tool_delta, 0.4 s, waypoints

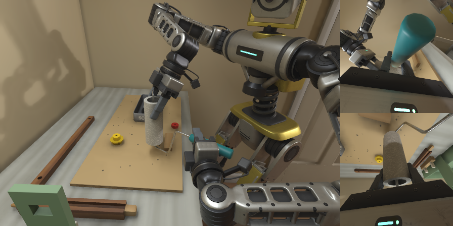R -48 267 498, -45 87 -19, 40 0 -92, 57. L 84 307 424, -6 -1 100, 1 100 1, 25. Base. Camera 448, 2 48 88, 100 -4 0

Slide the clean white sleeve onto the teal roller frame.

R500500500500500500523 L500500500501500501475 B500500500
